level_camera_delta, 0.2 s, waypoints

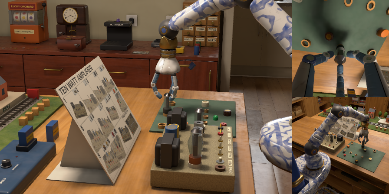R 83 504 1656, 0 100 0, -52 0 -85, 39, tips 0 -28 146, 24 14 147, -24 14 146. Base. Camera 594, 0 30 96, 100 0 0

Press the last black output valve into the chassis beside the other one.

R499507500500500500495t500503500i497499500m503499500 B500500500
